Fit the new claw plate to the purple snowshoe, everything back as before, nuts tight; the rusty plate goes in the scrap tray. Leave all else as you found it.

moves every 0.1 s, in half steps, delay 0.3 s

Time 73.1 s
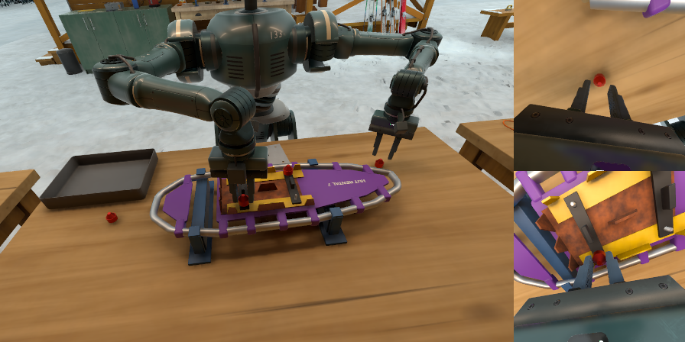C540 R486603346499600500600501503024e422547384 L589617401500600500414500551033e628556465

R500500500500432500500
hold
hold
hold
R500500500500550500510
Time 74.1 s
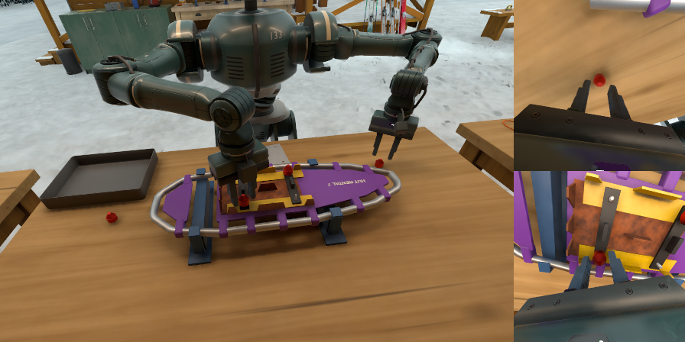C540 R486602346500600500592501539028e422547384 L589617401500600500414500551033e628557465

R500500500500618500500
R500500500500618500500
R500500500502618501500
R500500500502616501500
R500500500500616500500e499490502
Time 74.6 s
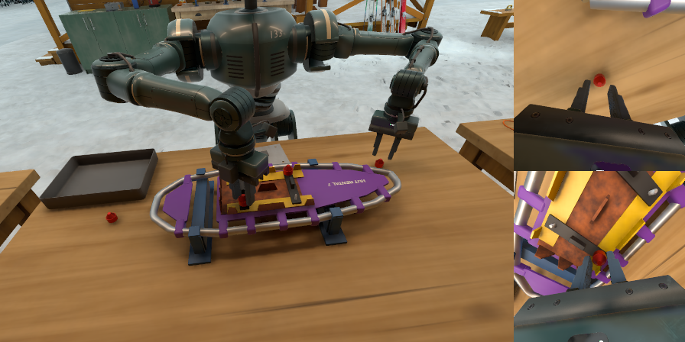C540 R486602346500600500576500435028e422546385 L589617401500600500414500551033e628556465

R500500500500618500500
R500500500500618500500
R500500500500616500500
R499502502500616500500
R500500500502618501500
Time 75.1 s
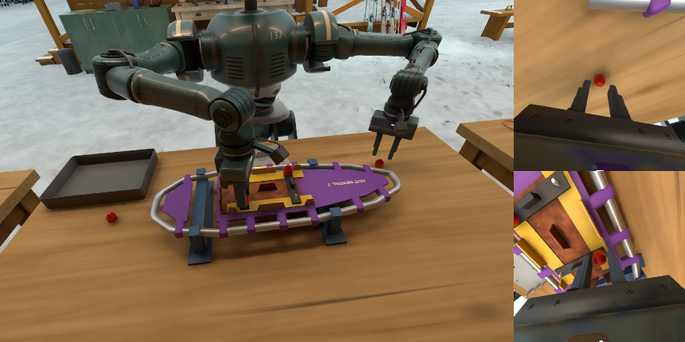C540 R486602346500600500485500401028e422544385 L589617401500600500414500551033e628557465

R500500500503618499500e502488501
R500500500500616500500
R500500500500616500500
R500500500500616500500
R500500500502616501500
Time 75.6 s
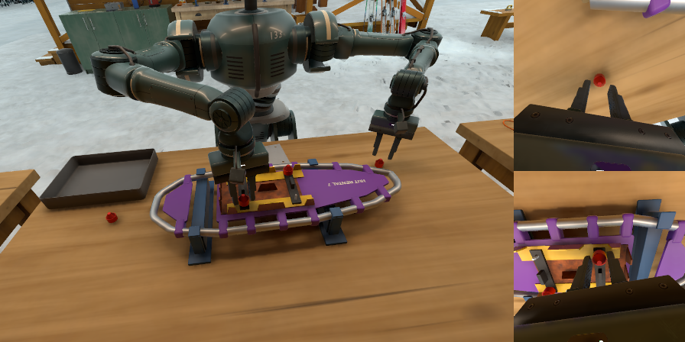C540 R486603346500600500402500482028e422542385 L589617401500600500414500551033e628556465

R500500500502616501500
R500500500500618500500
R500500500500600500472
R500500500500518500500
R500500500500430500500
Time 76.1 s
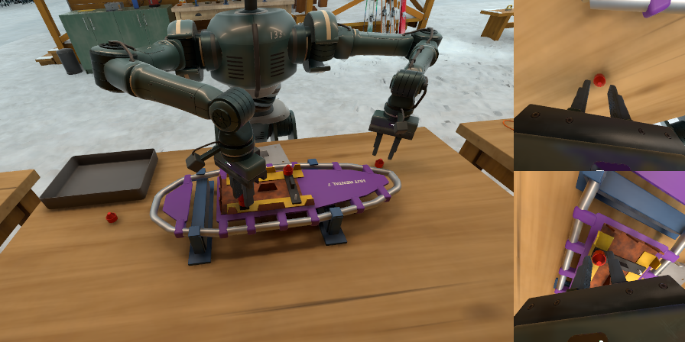C540 R486603346500600500440500580028e423540385 L589617401500600500414500551033e628556465

R500500500500390500500
R500500500500382500500e500504500
R500500500500384500500
R500500500498382499500
R500500500498382499500
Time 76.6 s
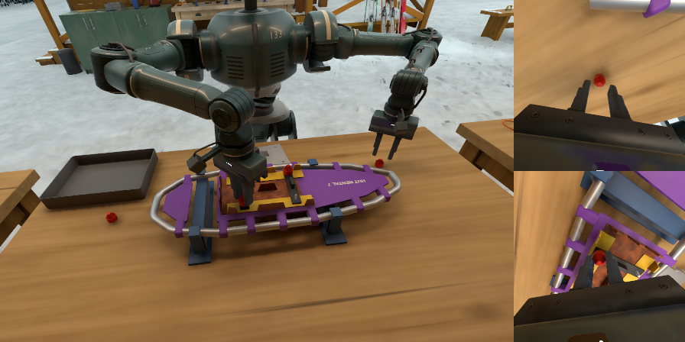C540 R486603346500600500427500568022e422541385 L589617401500600500414500551033e628556465

R500500500498382499500
R500500500498384499500
R500500500498384499500
R500500500498382499500
R500500500498382499500
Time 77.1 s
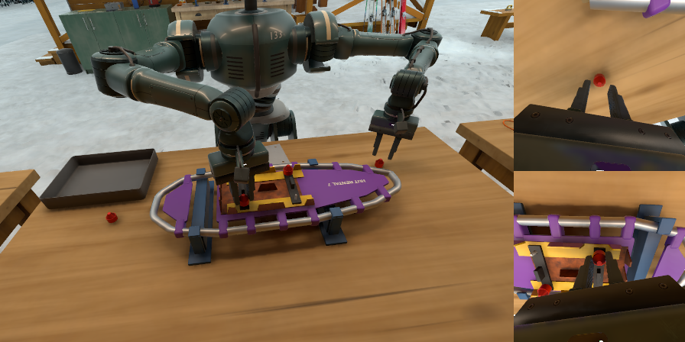C540 R486603346500600500412500453022e422543385 L589617401500600500414500551033e628557465

R500500500498384499500e500498500
R500500500498384499500
R500500500498382499500
R500500500498382499500
R500500500498382499500
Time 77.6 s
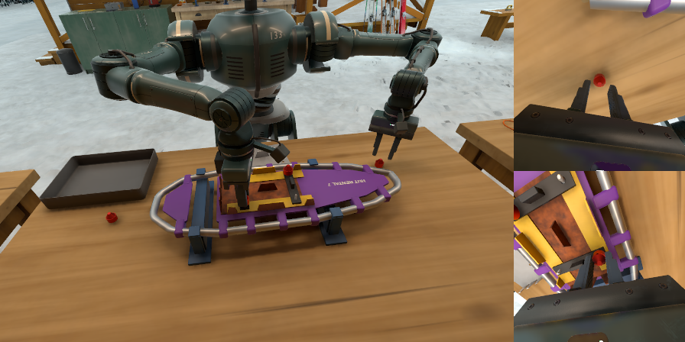C540 R486602346500600500503500400022e422544385 L589617401500600500414500551033e628557465

R500500500498384499500
R500500500498384499500
R500500500498382499500
R500500500498382499500
R500500500498384499500e496500501
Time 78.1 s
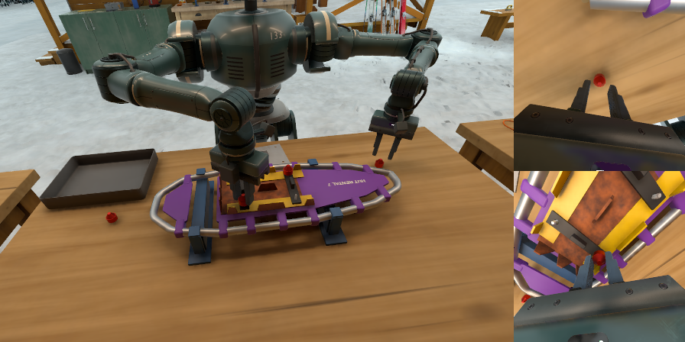C540 R486602346500600500586501449022e422546384 L589617401500600500414500551033e628557465

R500500500500382500500
R500500500500390500500
R500500500500434500500
R500500500500476500500
hold
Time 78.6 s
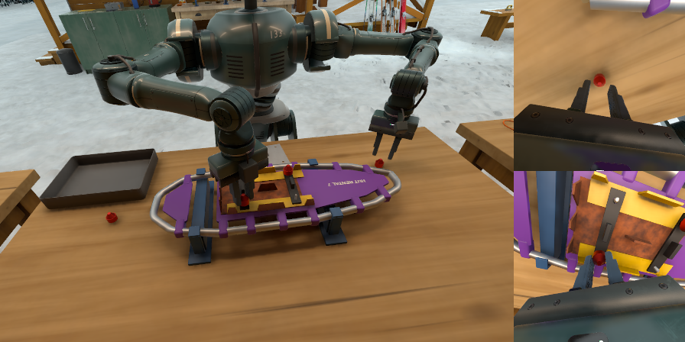C540 R486602346500600500577500564022e422547384 L589617401500600500414500551033e628556465

hold
R500500500500550500510
R500500500500600500506
R500500500500616500500
R500500500501618498500e500492500
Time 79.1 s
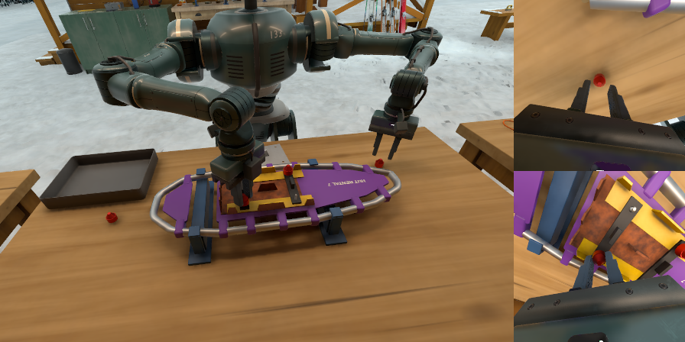C540 R486602346500600500562500578022e422547384 L589617401500600500414500551033e628556465

R500500500501618498500
R500500500502618501500
R500500500502616501500
R500500500500618500500
R500500500500618500500
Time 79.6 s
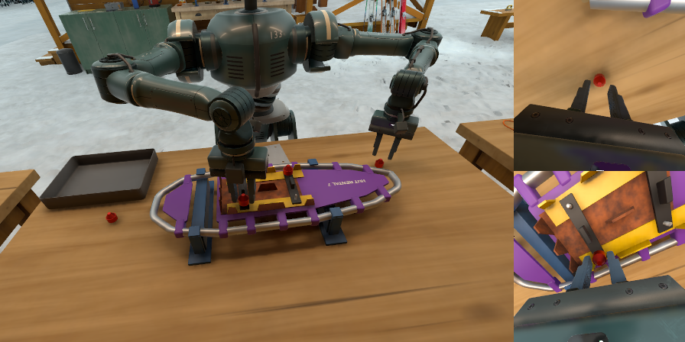C540 R486602346500600500597500474028e422546385 L589617401500600500414500551033e628556465

R500500500502616501500e499492502
R500500500503616499500
R500500500500618500500
R500500500500618500500
R500500500500616500500
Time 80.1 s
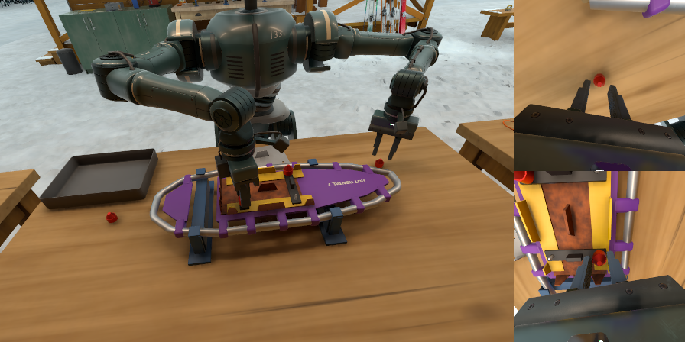C540 R486602346500600500519500402028e422545385 L589617401500600500414500551033e628556465

R500500500500616500500e499490502
R500500500502618501500
R500500500502618501500
R500500500500616500500
R500500500500616500500
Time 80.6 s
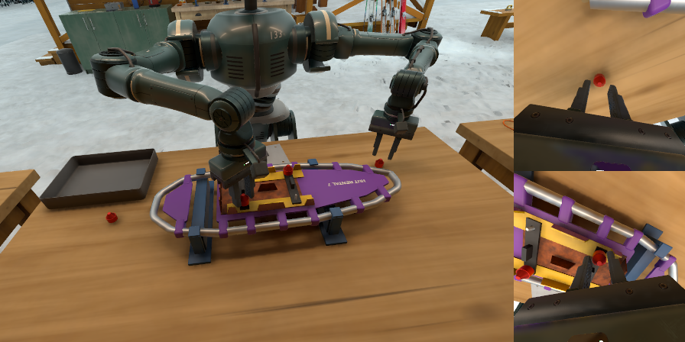C540 R486603346500600500420500440028e422543385 L589617401500600500414500551033e628556465

R500500500502618501500e501486503
R500500500502616501500
R500500500500616500500
R500500500500618500500
R500500500502602501472
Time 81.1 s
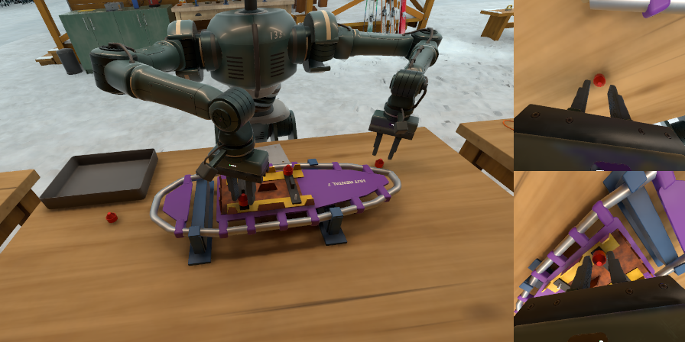C540 R486603346500600500407500537028e423541385 L589617401500600500414500551033e628556465

R500500500500518500500
R500500500500428500500
R500500500500390500500
R500500500498384499500
R500500500498382499500
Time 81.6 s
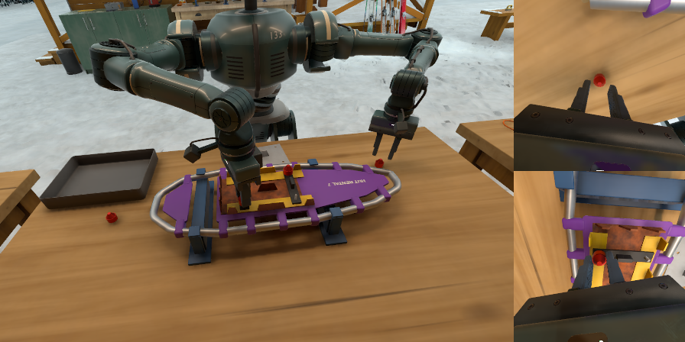C540 R486603346500600500453500588024e423539385 L589617401500600500414500551033e628556465

R500500500498382499500
R500500500498382499500
R500500500500384500500e497502501
R500500500500384500500
R500500500500382500500
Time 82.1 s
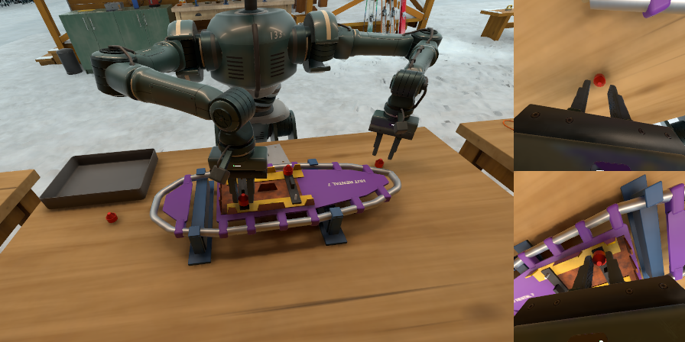C540 R486603346500600500400500496024e422542385 L589617401500600500414500551033e628556465

R500500500500382500500
R500500500498382499500
R500500500498384499500
R500500500498384499500
R500500500498382499500
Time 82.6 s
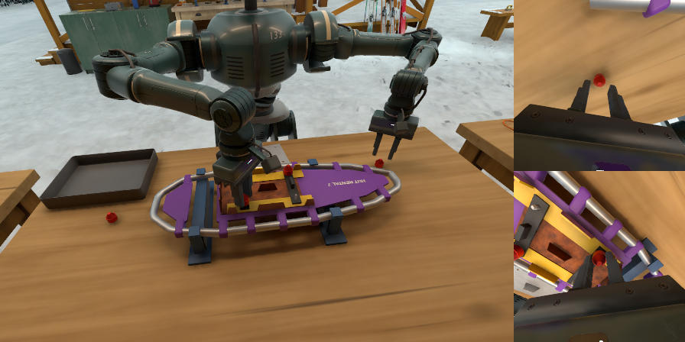C540 R486602346499600500450500414024e422544385 L589617401500600500414500551033e628556465

R500500500498382499500e500496500
R500500500498384499500
R500500500498384499500
R500500500498382499500
R500500500499384497500
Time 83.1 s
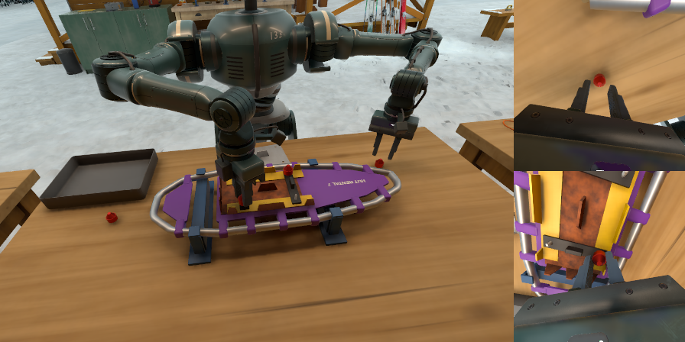C540 R486602346500600500556500417024e422545385 L589617401500600500414500551033e628557465

R500500500501384498500
R500500500500382500500
R500500500498382499500
R500500500500390500500
R500500500500432500500
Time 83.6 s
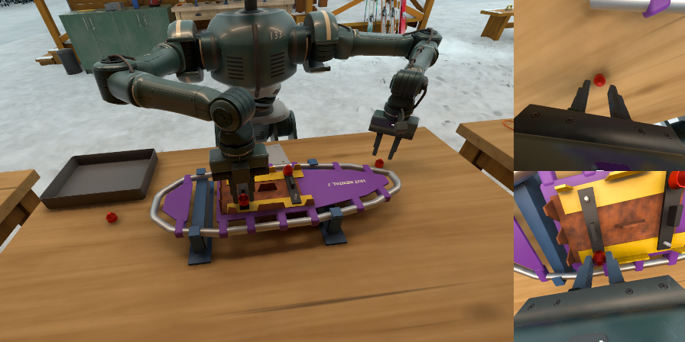C540 R486602346500600500597500525024e422546384 L589617401500600500414500551033e628557465

hold
hold
R500500500500500500500
hold
R500500500500508500510
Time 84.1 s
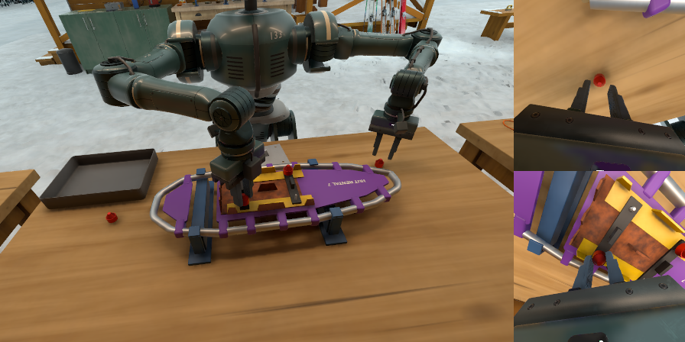C540 R486602346500600500563500578024e422548384 L589617401500600500414500551033e628557465

R500500500500550500504
R500500500500594500500e500494500
R500500500500614500500
R500500500501616498500
R500500500503616499500
R500500500502616501500e502492501
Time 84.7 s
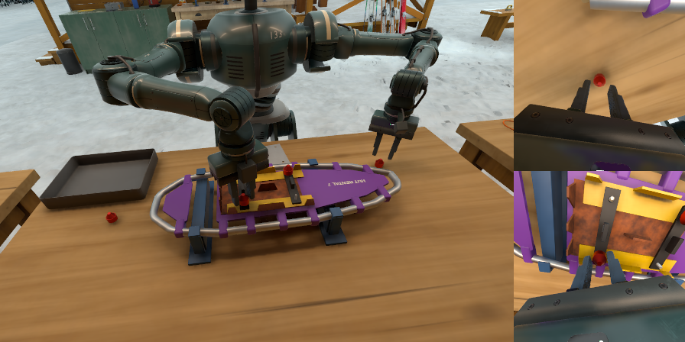C540 R486602346500600500592500540028e422547384 L589617401500600500414500551033e628556465

R500500500500618500500
R500500500500618500500
R500500500502618501500
R500500500502616501500
R500500500500616500500
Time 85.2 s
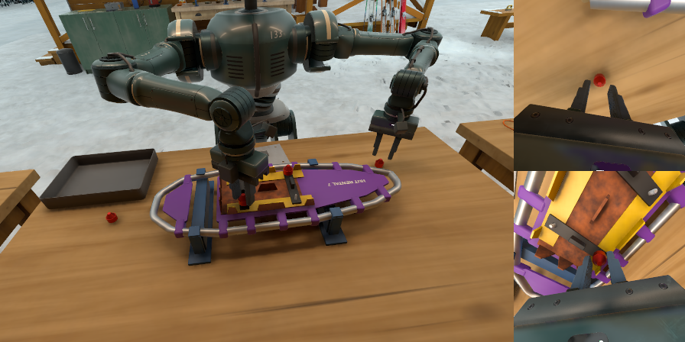C540 R486602346500600500576500435028e422546385 L589617401500600500414500551033e628556465

R500500500500616500500e499488502
R500500500500618500500
R500500500500618500500
R500500500502616501500
R500500500502616501500
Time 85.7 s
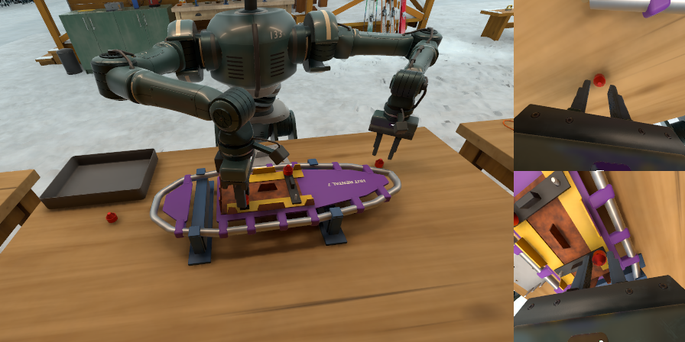C540 R486603346500600500474500403028e422544385 L589617401500600500414500551033e628556465

R500500500500616500500
R500500500500616500500
R500500500500618500500
R500500500500618500500e501484503
R500500500500616500500
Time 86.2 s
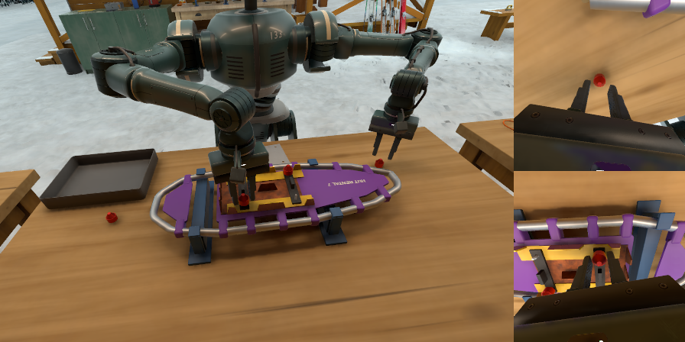C540 R486602346500600500402500481028e422543385 L589617401500600500414500551033e628556465

R500500500502616501500
R500500500502618501500
R500502500500602500472
R502500501500516500500
R500500500500428500500
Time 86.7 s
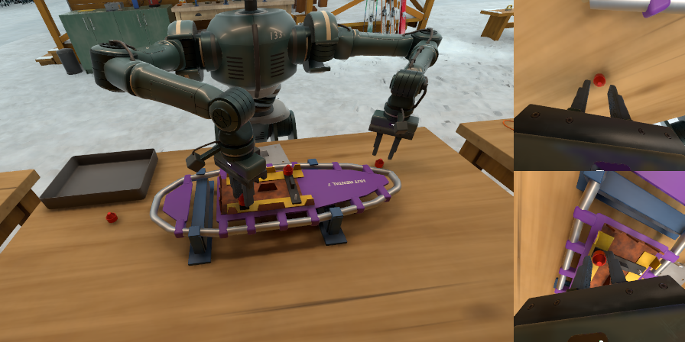C540 R486602346500600500441500580028e423540385 L589617401500600500414500551033e628557465

R500500500500390500500
R500498500500384500500
R500498500498384499500
R499498502498382499500
R499498502500382500500
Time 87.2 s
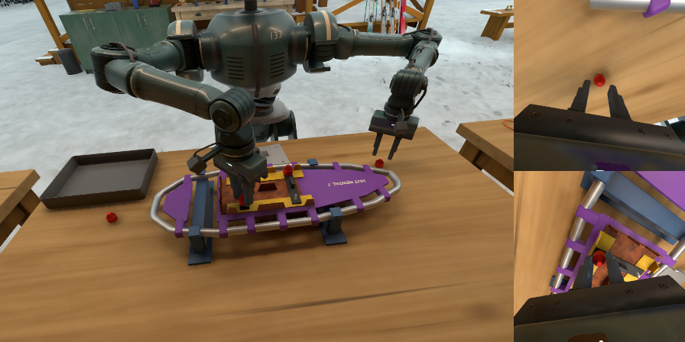C540 R486603346500600500420500560023e423540385 L589617401500600500414500551033e628557465

R499498502500382500500e500500500
R499498502501382498500
R499498502500382500500
R499498502500384500500
R500498500500384500500
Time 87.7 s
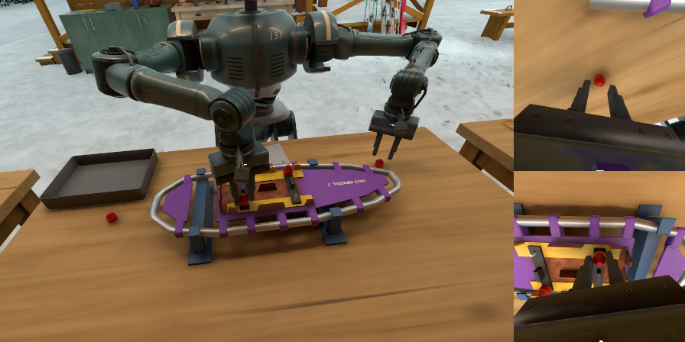C540 R486603346500600500412500453023e422542385 L589617401500600500414500551033e628557465

R500498500500382500500
R500498500498382499500
R500498500499382497500
R500498500500384500500
R500498500498384499500e500496500
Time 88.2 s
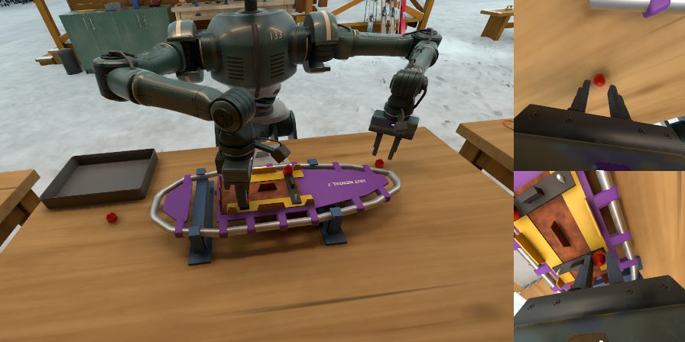C540 R486603346499600500492500400023e422545385 L589617401500600500414500551033e628557465

R500498500498384499500
R500498500498382499500
R500498500498382499500
R500500500500382500500
R500502500500384500500
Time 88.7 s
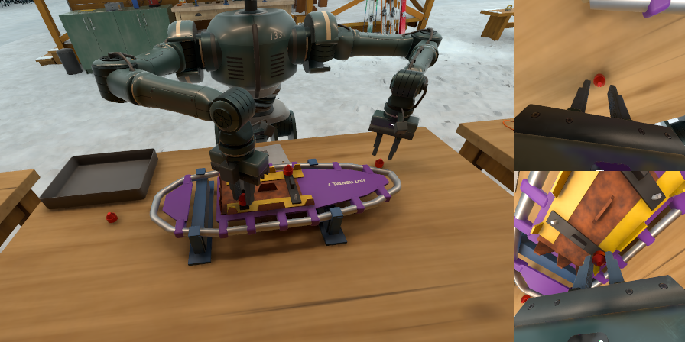C540 R486603346500600500591500459023e422545385 L589617401500600500414500551033e628557465

R500498500498384499500
R500494500498390499500
R500496500500432500500
hold
hold
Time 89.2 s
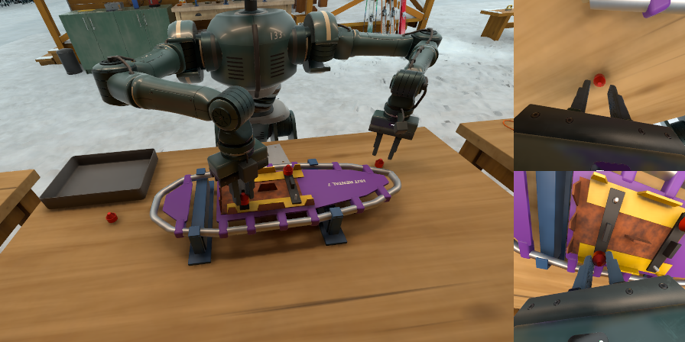C540 R486602346500600500583500556023e422547385 L589617401500600500414500551033e628557465

R500500500499500502500
hold
R500496500500500500500 L498498499500500500497
R500482500 L490490497500502500500
R494466498500506500500 L480478491500510500500
